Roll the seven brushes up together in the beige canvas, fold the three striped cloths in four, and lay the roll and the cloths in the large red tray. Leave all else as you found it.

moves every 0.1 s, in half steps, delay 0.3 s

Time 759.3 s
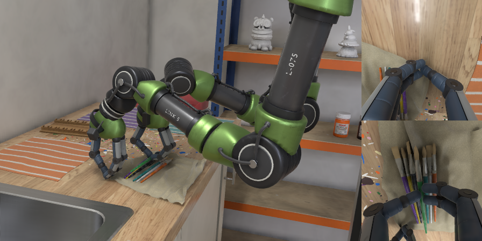C515 R485597510502600499591498459001t500491629i512509631m488509631e581564526 L459598488501600499407502537000t500506646i512498648m488496648e543564433

R504510500
R504514500
R504512500
hold
hold
R502500498
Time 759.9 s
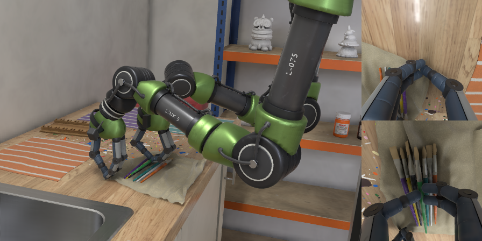C515 R485599510502600499591498459001t500491629i512509631m488509631e581565526 L459598488501600499407502537000t500506646i512498648m488496648e543564433

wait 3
Rt500501500i500498499m500498499
Rt500501500i500499500m500499500
Rt500498500i500502500m500502500
Rt500497500i500503500m500503500
Rt500496500i500504500m500505500
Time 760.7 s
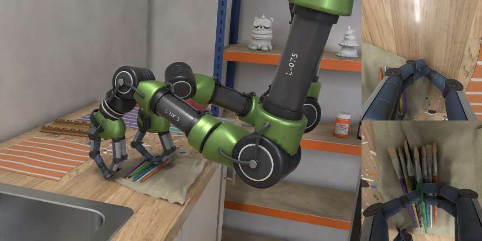C515 R486600510502600499591498459001t500491629i512509631m488509631e581565526 L459598488501600499407502537000t500506646i512498648m488496648e543564433

Rt500494500i500506500m500506500
hold
hold
hold
hold
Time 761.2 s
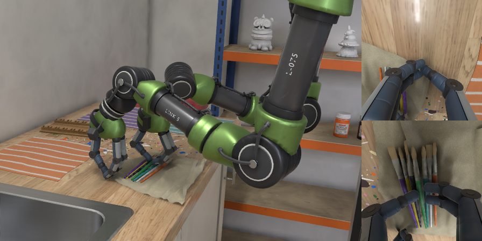C515 R486600510502600499591498459010t500486630i512513631m488513631e581565526 L459598488501600499407502537000t500506646i512498648m488496648e543564433

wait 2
R502490502
R502480504
R505464508
R505454516
R506446530500498500500
